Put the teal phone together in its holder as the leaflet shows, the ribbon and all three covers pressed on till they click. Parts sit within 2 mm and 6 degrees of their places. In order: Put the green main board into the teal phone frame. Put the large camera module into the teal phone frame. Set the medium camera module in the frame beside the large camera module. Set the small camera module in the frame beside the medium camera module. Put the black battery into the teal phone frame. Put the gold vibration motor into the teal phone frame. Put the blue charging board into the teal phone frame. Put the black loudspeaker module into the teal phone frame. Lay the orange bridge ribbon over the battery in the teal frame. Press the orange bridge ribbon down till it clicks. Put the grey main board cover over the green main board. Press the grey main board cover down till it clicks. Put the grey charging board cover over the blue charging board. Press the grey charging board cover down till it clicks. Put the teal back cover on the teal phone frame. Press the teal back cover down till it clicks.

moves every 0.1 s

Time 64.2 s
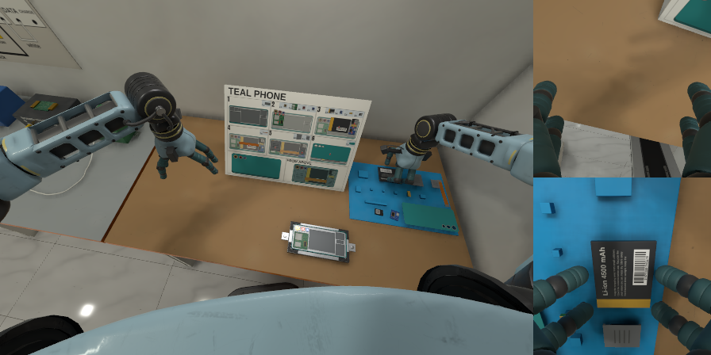C559 R611659351500600499517501599052t519466617i519534617m481534617r481466617e613564285 L450619331500600500599500511112t519566631i519434631m481434631r481566631e394566279

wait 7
R499498498
hold
hold
R499499499
hold
hold
R499501499
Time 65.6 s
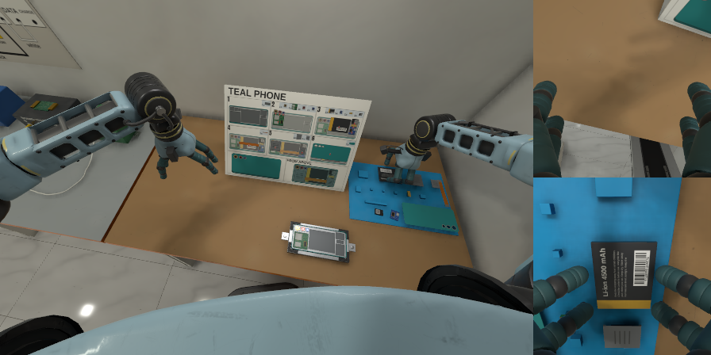C559 R611659351500600499517500599052t519466617i519534617m481534617r481466617e613564285 L450619331500600500599500511112t519566631i519434631m481434631r481566631e394566279

R499504500
R499508500
R499511500
R499511500
R499509500
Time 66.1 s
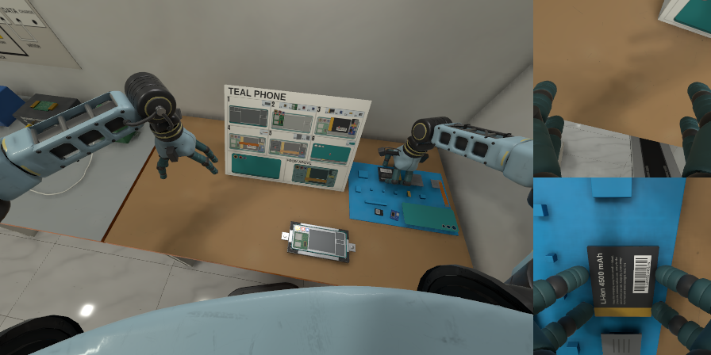C559 R610662351500600499517501599052t519466617i519534617m481534617r481466617e612566286 L450619331500600500599500511112t519566631i519434631m481434631r481566631e394566279

R499506499
hold
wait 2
Rt500502499i500496499m500497499r500503499
Rt500504498i500493498m500493498r500507498
R499499499t500504499
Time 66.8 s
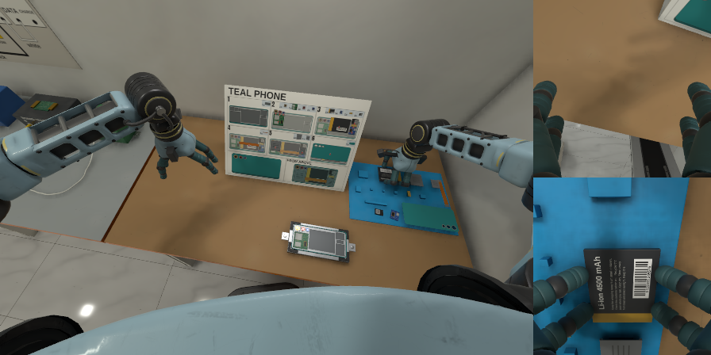C559 R611663351500600500517500599050t519467617i519533617m481533617r481467617e611567287 L450619331500600500599500511112t519566631i519434631m481434631r481566631e394566279

R499497499i500494499
R500495499t500504499i500494498m500494498r500506498
R500491499t500504498i500494498m500495498r500505498
R500488499t500504498i500494497m500494497r500506497
R499486499t500504498i500493497m500493497r500508497
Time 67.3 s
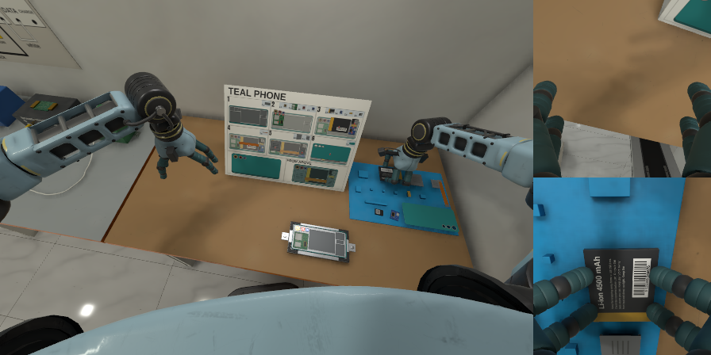C559 R610661351500600499517501599043t519470615i519529615m481529615r481470615e612566286 L450619331500600500599500511112t519566631i519434631m481434631r481566631e394566279

R499488498t500505498i500492497m500492497
Ri500491497m500491497r500509497
R499495499t500506498r500510496
hold
hold
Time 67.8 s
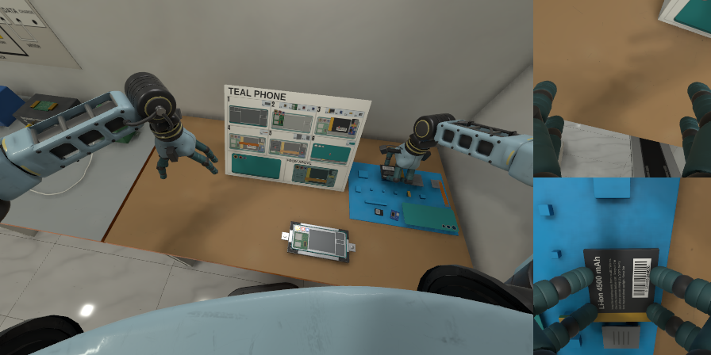C559 R610659351500600499517501599043t519470615i519529615m481529615r481470615e613564285 L450619331500600500599500511112t519566631i519434631m481434631r481566631e394566279

Ri500490496
hold
R499498499
R499495499
R497491497500498500500
R495485495500494500500e505490496
R488482489500485500500
